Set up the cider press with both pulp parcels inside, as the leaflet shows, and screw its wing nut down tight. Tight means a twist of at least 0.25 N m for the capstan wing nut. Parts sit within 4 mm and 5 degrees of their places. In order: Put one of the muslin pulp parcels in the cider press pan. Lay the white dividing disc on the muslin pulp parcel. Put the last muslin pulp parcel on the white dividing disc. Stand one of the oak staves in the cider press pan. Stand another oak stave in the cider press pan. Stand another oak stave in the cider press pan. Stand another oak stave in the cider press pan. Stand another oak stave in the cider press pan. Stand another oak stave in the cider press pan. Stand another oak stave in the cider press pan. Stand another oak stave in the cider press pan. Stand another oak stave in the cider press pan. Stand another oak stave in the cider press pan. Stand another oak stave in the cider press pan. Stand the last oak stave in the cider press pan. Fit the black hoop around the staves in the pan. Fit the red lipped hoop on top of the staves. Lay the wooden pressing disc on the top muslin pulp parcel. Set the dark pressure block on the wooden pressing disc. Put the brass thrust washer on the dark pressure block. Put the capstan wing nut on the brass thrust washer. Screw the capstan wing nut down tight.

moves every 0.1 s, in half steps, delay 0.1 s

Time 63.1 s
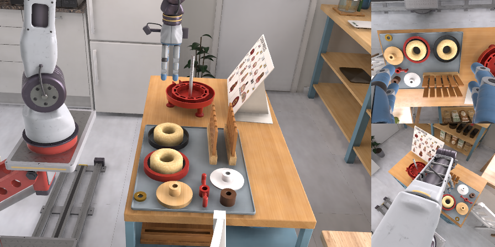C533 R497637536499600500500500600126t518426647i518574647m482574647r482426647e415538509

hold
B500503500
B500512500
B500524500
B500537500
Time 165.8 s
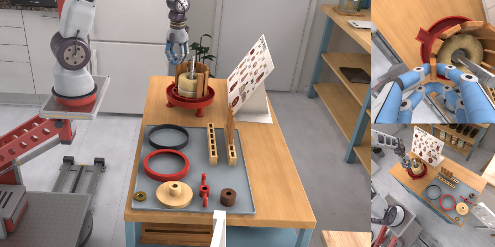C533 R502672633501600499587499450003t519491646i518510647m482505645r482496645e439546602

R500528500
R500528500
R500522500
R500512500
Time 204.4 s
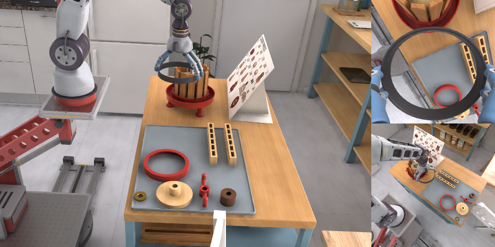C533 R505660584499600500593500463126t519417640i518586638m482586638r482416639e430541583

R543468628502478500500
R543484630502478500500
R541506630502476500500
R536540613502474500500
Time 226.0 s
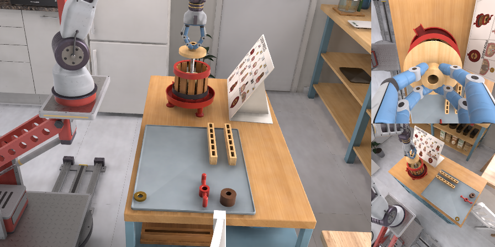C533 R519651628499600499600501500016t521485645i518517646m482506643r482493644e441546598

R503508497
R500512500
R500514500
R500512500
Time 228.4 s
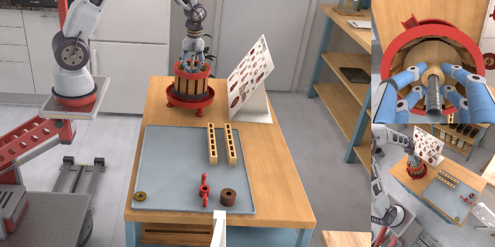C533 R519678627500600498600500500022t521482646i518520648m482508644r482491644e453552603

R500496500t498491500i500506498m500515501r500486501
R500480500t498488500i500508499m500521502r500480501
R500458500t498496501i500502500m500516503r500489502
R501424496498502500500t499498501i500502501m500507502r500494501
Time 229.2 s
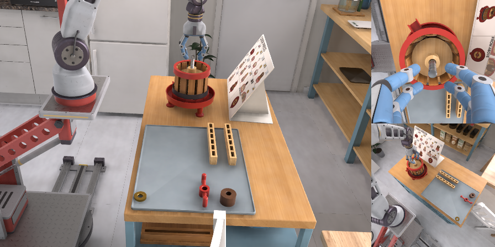C533 R520657625501600498600499497044t518469647i518530647m482529647r482472646e443546598

R517406405500508502500t500500501i500502500
R520448382500508500500t500501500
R523486368500508500500
R525522362500506502500
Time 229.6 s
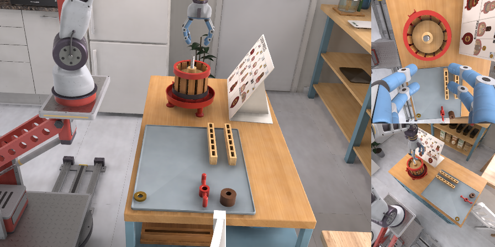C533 R523638608500600499600500492052t519466647i518534646m482534646r482467646e436543590

R524540366500506502500
R523556370498506500500
R523562372
R522566374498504500500
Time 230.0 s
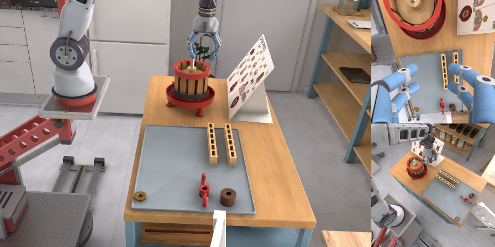C533 R528646578499600499599500488052t519466646i518534646m482534646r482466646e443545581

R522566374500504500500
R522566374498506500500
R522566374498506500500
R522566374
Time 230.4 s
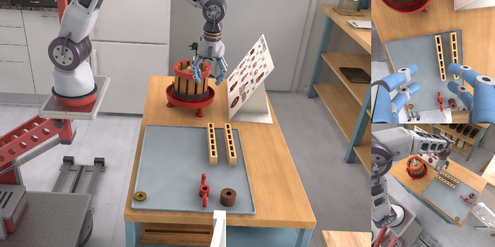C533 R532658556499600500599501485052t519466646i518534646m482534646r482466646e451550573

R524566374500504500500
R522566374498504500500
R522566374498506500500
R522566374
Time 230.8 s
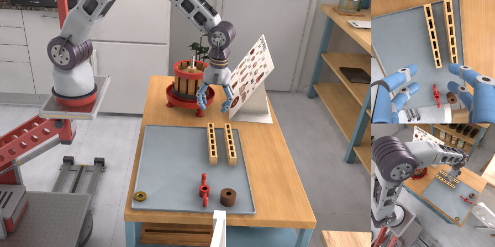C533 R537673527499600500598501482052t519466646i518534646m482534646r482466646e465562556

R522566374500504498500
R522566374498504498500
R522566374498506500500
R524566376498506500500
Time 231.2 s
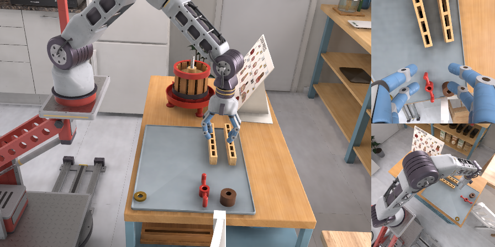C533 R541684505499600500598501479052t519466646i518534646m482534646r482466646e471572544

R522566376
R520570384498504500500
R518574400500504500500
R512568435
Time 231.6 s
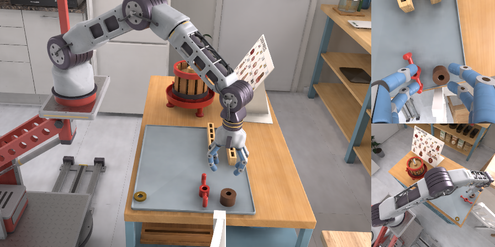C533 R545698480499600500597501476052t519466646i518534646m482534646r482466646e478591529

R505556468498502498500
R504532493
R502514498498502500500
hold
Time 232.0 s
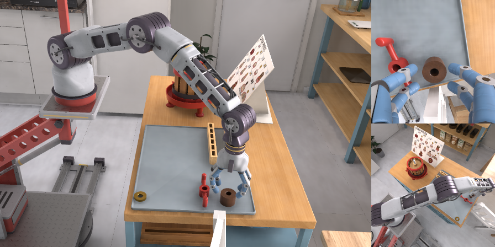C533 R547709471499600500597501474052t519466646i518534646m482534646r482466646e481604523

R500500500
hold
R500506500
R500520502
R500532502t500503500i500497500m500497500r500503500
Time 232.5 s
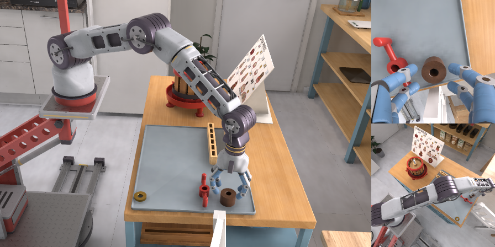C533 R547710471499600500596501473052t519466646i518534646m482534646r482466646e481604523

R500534500t500507500i500493500m500493500r500507500
R500526500t500510500i500490500m500490500r500510500
R500514500t500511500i500489500m500488500r500511500
Rt500503499i500495499m500495499r500505499
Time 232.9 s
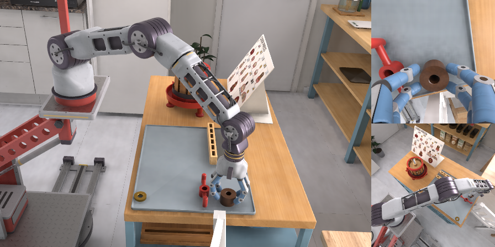C533 R547716471499600500596501473040t519472647i518528646m482528647r482472646e482608522

Rt500513496i500481494m500481494r500519494
Rt500523490i500467485m500467485r500533485
Rt500529486i500461479m500461479r500540478
R500490500i500461479m500462479r500540478
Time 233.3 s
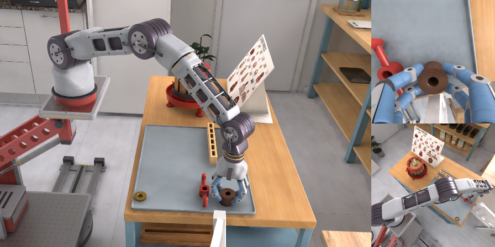C533 R547716471499600500596501473029t519478646i518522646m482522646r482478646e482608522

R500472500i500461479m500462479r500540478
R497446512500498500500t498526487i500460478m500461478r500541477
R495424534500496500500t498527487i500459477r500541476
R489418569500494500500m500460477r500542476
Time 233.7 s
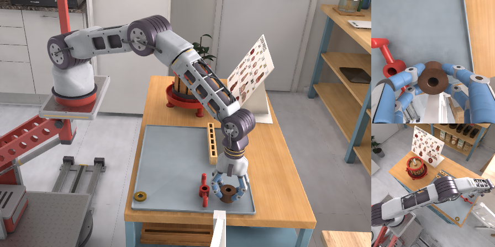C533 R547711472499600500597501474026t520480644i518522645m482521645r482478645e481604523

R483430605500494500500t498528486i500458475m500459476r500543474
R477444630500494500500
R475448638502494500500
R475448640502494500500
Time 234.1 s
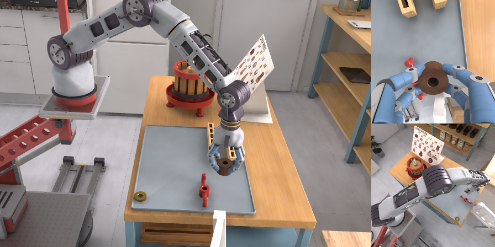C533 R543696494500600499598500478025t519480644i518522645m482521645r482478645e475579539

R475448638502494500500
R477448638502494502500
R477450638502494502500
R477450638500494500500
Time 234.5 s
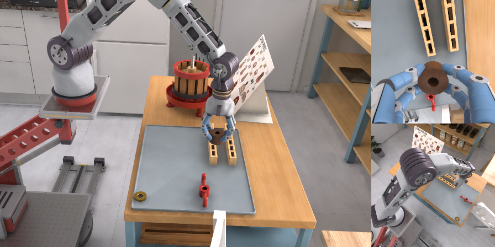C533 R538685522499600499598501482026t519480645i518522645m482521645r482479645e468565555

R475448638500494500500
R475448638502494500500
R477448638502494502500
R475448638502494502500
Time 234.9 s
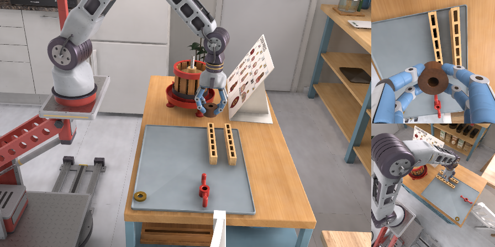C533 R533676546500600499599500486026t520480645i518522645m482521645r482479645e461556567

R477450638502494500500
R475450638502494500500
R477448638502494500500
R477448638502494500500
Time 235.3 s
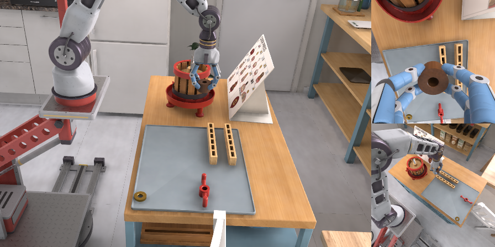C533 R528666574500600499600500490026t520480645i518522645m482521645r482479645e451549580

R477448638502494500500
R477450638502494500500
R477448638502494500500
R477454630502494502500
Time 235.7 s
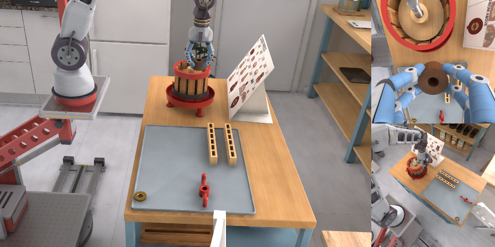C533 R523654605500600499600500495026t520480645i518522645m482521645r482479645e441545592

R480466618502494502500
R486490591502496500500
R492520556502496500500
R497532524i501458476m501458476r501543475
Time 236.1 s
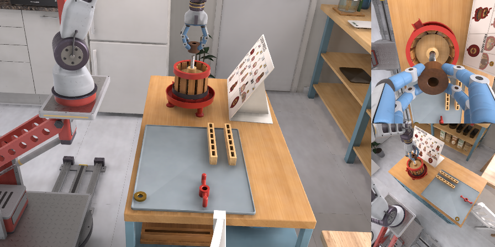C533 R519650627499600499600500498026t520480645i518522645m482521645r482479645e441545598

R501522506i501458476m501458476r501543475
Ri501458475m501458475r501543474
Ri501458475m501458475r501542474
Ri501458475m501458475r501542475
